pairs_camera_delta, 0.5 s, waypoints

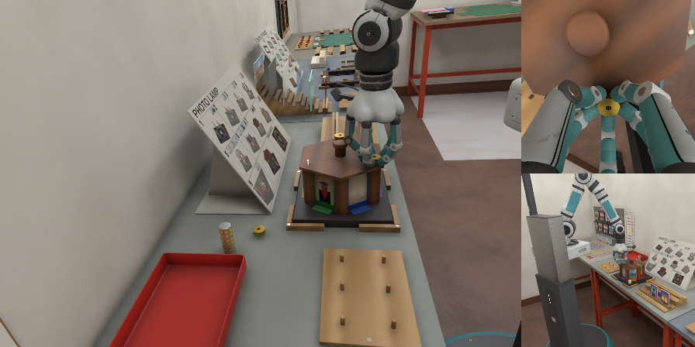R 237 -36 769, 12 87 48, 96 3 -29, 21, tips 0 -17 146, 17 -5 146, 11 16 146, -11 15 146, -17 -6 146. Base. Camera 502, -12 -87 -48

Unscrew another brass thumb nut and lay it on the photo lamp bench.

position x=+0 y=-1 z=+0 rotation rx=-7.4 ry=-51.9 rz=-28.3 grip=-15 thumb thumb_x=+0 thumb_y=+13 thumb_z=-7 index index_x=-17 index_y=+3 index_z=-10 middle middle_x=-11 middle_y=-16 middle_z=-10 ring ring_x=+11 ring_y=-16 ring_z=-10 little little_x=+17 little_y=+8 little_z=-11 | base forward=+0 left=+0 turn_left=+0.0
